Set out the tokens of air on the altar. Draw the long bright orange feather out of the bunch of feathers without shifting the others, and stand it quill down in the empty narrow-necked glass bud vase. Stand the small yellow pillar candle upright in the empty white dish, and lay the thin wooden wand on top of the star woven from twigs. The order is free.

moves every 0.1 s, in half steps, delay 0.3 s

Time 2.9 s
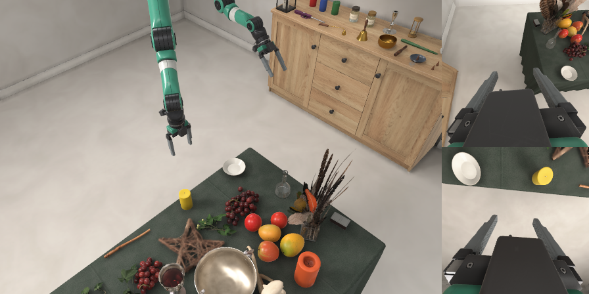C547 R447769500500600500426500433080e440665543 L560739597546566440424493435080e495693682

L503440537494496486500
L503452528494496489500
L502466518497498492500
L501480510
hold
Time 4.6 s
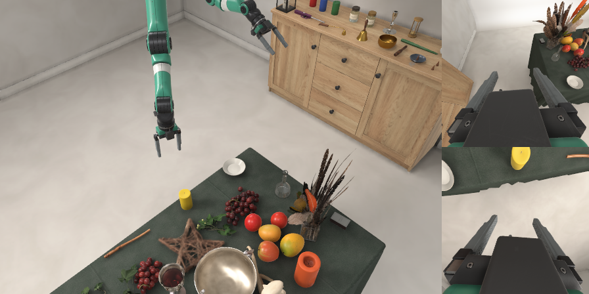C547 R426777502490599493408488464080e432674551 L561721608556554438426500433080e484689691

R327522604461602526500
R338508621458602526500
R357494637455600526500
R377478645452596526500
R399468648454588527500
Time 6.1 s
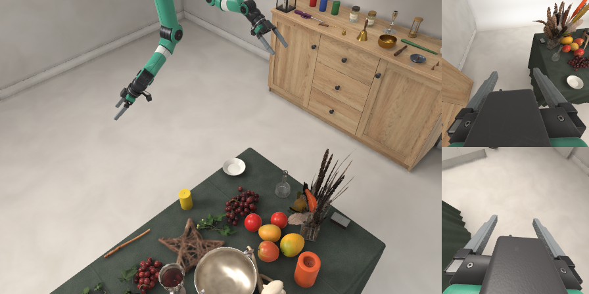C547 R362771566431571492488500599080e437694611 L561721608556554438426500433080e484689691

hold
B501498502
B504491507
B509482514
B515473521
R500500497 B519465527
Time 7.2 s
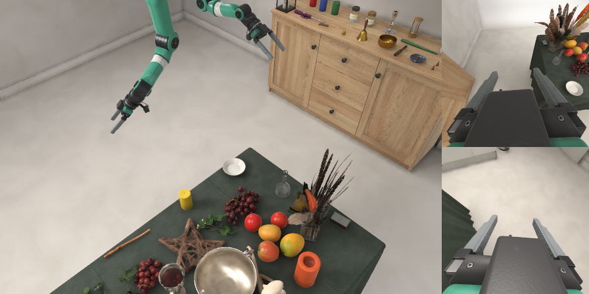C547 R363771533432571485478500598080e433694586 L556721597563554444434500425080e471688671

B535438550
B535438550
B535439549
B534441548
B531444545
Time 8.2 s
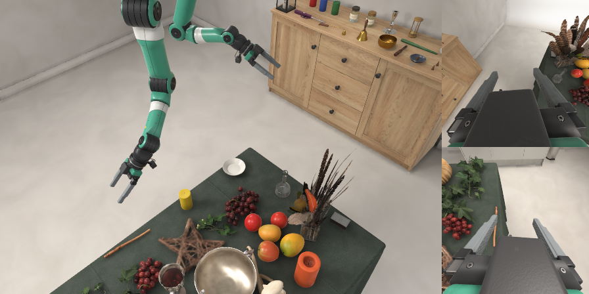C547 R390770438440571463447500585080e439694511 L552721561578554468462500407080e447689604

B508489511
hold
hold
hold
hold
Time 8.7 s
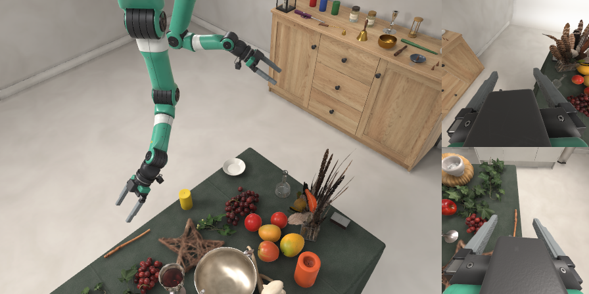C547 R399771423443571460442500582080e443694499 L553721556579554473468500405080e446689592

hold
R500502500 L500502500
R500508500e500508500 L500508500e500508500
R500522500e500522500 L500522500e500522500
R500536500e500538500 L500536500e500538500
R500550500e500548497 L500550500e500546500
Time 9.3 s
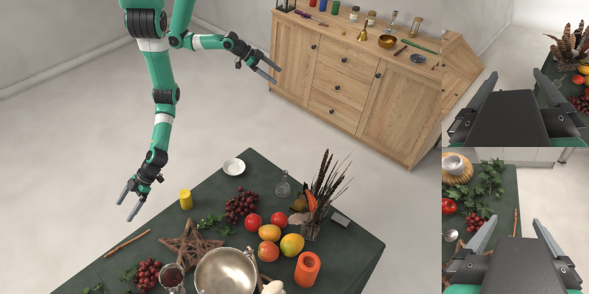C547 R399771424443571460442500582080e443694499 L553721556579554473468500405080e446689592

R500562500e499550493 L500562500e500550500
R500560500e500550494 L500560500e500550500
R500552500e500550497 L500554500e500550500
R501546499e500550500 L500548500e500548500
R500548500e500548500 L500548500e500548500
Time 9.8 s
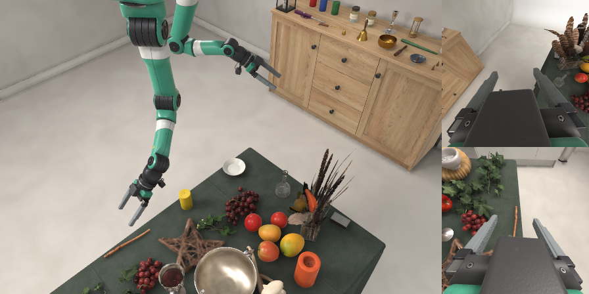C547 R399781424443571460442500582080e443704498 L553731556579554473468500405080e446699592

R500550500e500548500 L500548500e500548500
R500548500e500548500 L500548500e500548500
R500546500e500548500 L500546500e500548500
R500544500e501548501 L500544500e500548500
R500548500e500548500 L500546500e500548500
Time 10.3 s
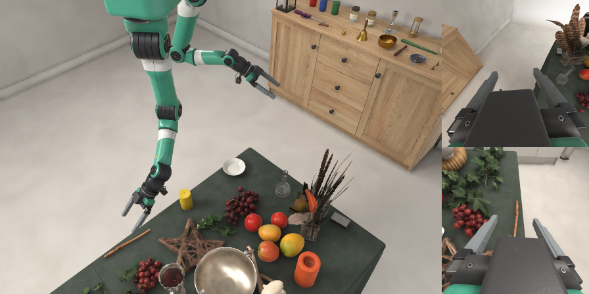C547 R399793424443571460442500582080e443715498 L553743556579554473468500405080e446710592

R500548500e500548500 L500548500e500548500
R500546500e500548500 L500548500e500548500
R500538500e500548506 L500540500e500548500
R500528500e501540507 L500526500e500540500
L500512500
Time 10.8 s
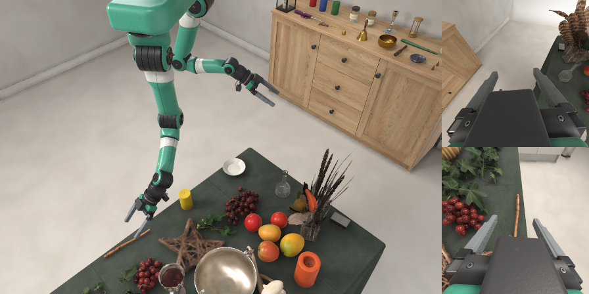C547 R399803424443571460442500582080e443726498 L553754556579554473468500405080e446721592

hold
hold
hold
hold
R483510494500500500460
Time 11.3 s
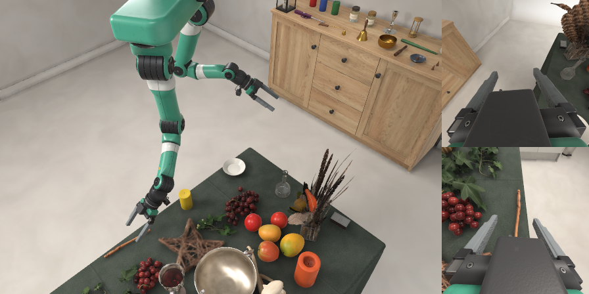C547 R399808424443571460442500582080e443731499 L553758556579554473468500405080e446726592

R465524488500500500460
R448540479500502500460
R446552478500502500460
R462556485500500500473
R482550493500500500500
R497532500
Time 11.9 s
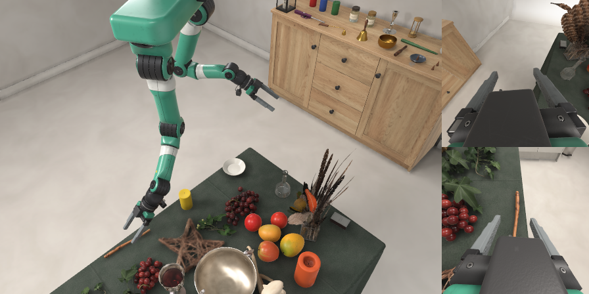C547 R392813421442571460443500582052e442731490 L553758556579554473468500405080e446726592

hold
R501504501
hold
hold
hold
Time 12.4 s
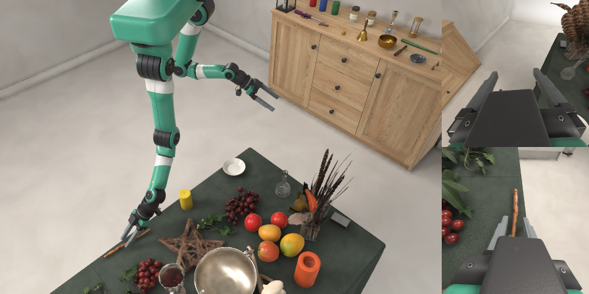C547 R388821420442571460443500582032e439731483 L553758556579554473468500405080e446726592

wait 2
R500502500
R500504500
hold
R499504499
R500504500
R500504500
hold
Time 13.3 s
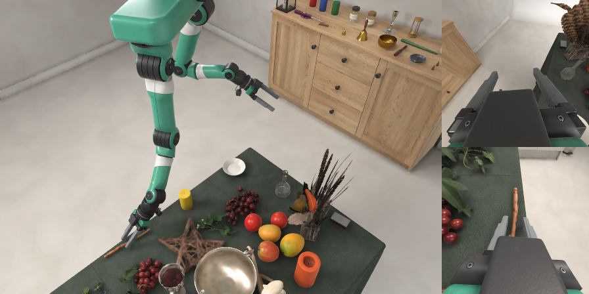C547 R388821420442571460443500582032e439731482 L553758556579554473468500405080e446726592

R500504500
R500504500
R500504500
R500504500
hold
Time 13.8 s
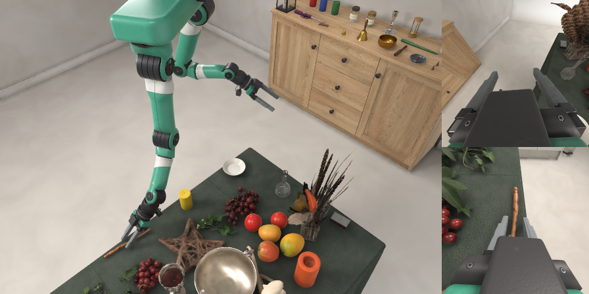C547 R388822420442571460443500582032e438731481 L553758556579554473468500405080e446726592

R500504500
R500504500
R500500500
hold
hold
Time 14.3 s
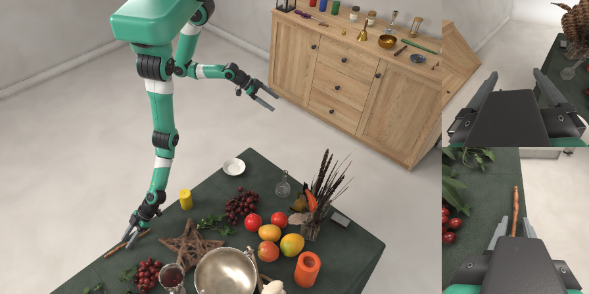C547 R388823420442571460443500582032e438731480 L553758556579554473468500405080e446726592

hold
hold
hold
R499500501500500500474
hold
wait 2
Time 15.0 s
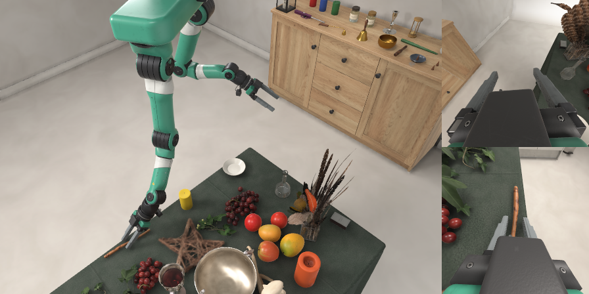C547 R388823420442571460443500582032e438731480 L553758556579554473468500405080e446726592

hold
hold
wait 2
R500474500
R503444500
R516412498500494500500
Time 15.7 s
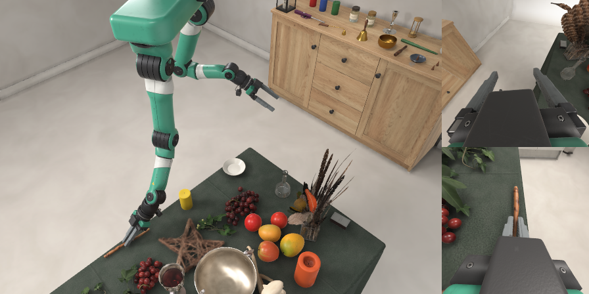C547 R388823420442571460443500582009e438731480 L553758556579554473468500405080e446726592

R532398496499486501500
R564418492499474501500
R590454488499464501500
R610484485500456500500
R616496485500454500500
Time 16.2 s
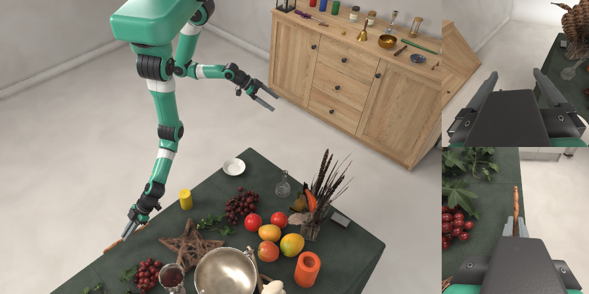C547 R392807420444571457439500579009e444731497 L553758556580554473468500405080e446726592

R617500486499454499500
R617500486499454499500
R617500486499454499500
R619500488500452497500
R620502489500452497500
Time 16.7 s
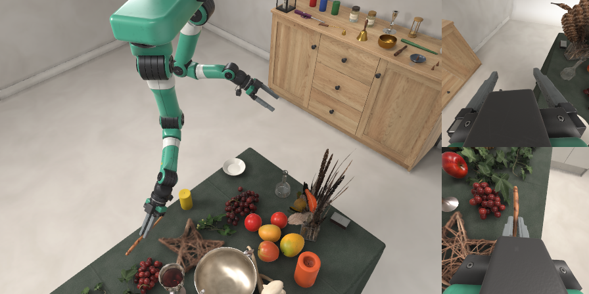C547 R416804417461571442417499555009e440729506 L553758556579554473468500405080e446726592

R620502489501452499500
R620502489500454500500
R616502491500456500500
R593508494500464497500
R565514497500474497500
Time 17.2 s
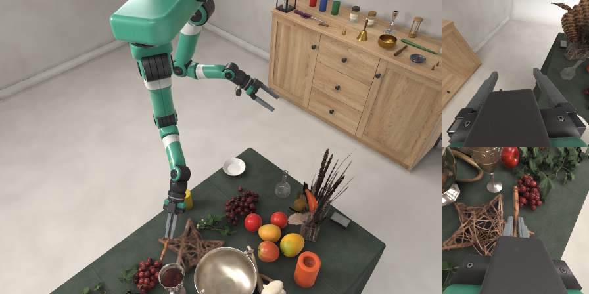C547 R443803414484571431403499522009e434729505 L553758556579554473468500405080e446726592

R535514498
hold
hold
hold
hold
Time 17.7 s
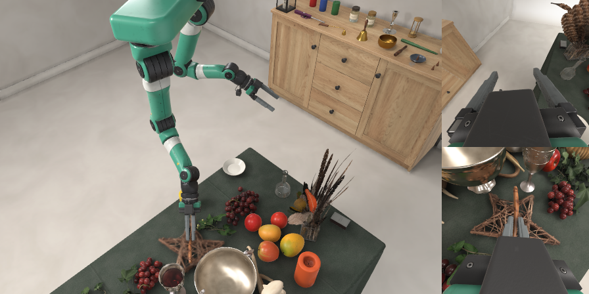C547 R459805413499571429400500501009e433730502 L553758556579554473468500405080e446726592

R500518497
R500534497
R500542497501500501500
R500536500
R500522500
hold
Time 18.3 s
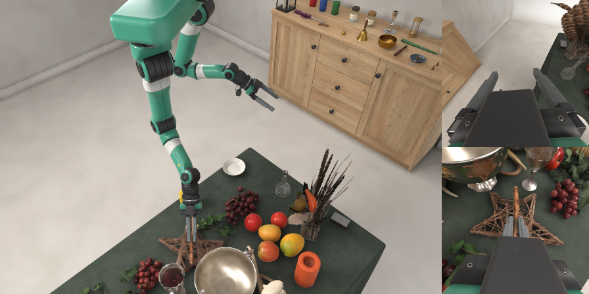C547 R459809412499571429400500501009e435730499 L553758556579554473468500405080e446726592

hold
hold
R500500500500500500521
hold
hold
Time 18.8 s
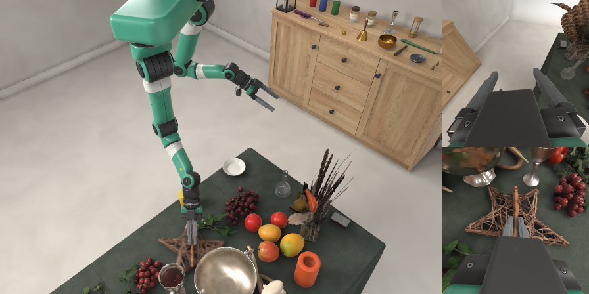C547 R459813412499571430400500501009e436731497 L553758556579554473468500405080e446726592

hold
hold
hold
R500486503
R500462506
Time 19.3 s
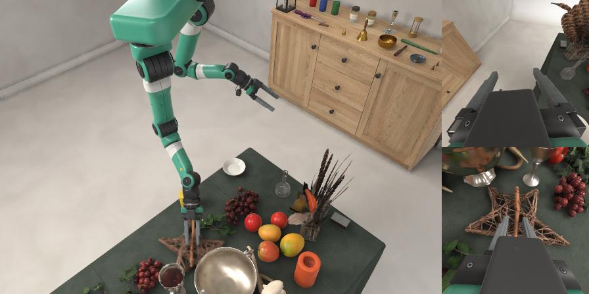C547 R459813412499571430400500501030e436731497 L553758556579554473468500405080e446726592

R493434510503498500500
R482410516507498501500
R468406524514494503500
R455420534520486503500
R459452533518478501500
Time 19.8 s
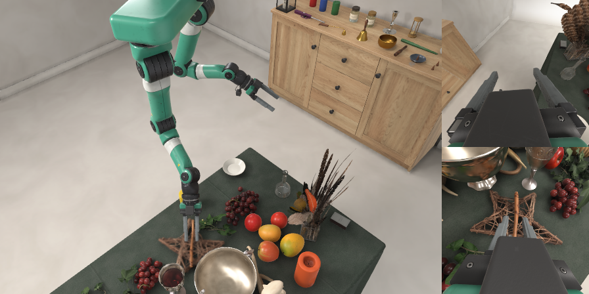C547 R458803414499573431400499500030e432729504 L553758556579554473468500405080e446726592

R473486524511476497500
R489506511503482497500
hold
hold
hold
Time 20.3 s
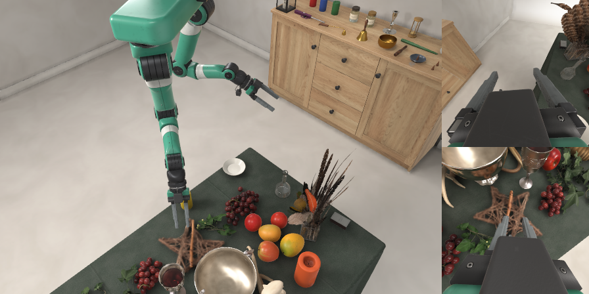C547 R451793420509580440401500486030e437727515 L553758556579554473468500405080e446726592

hold
B497507500
B492519500
B487533500
B482545499
B479553499
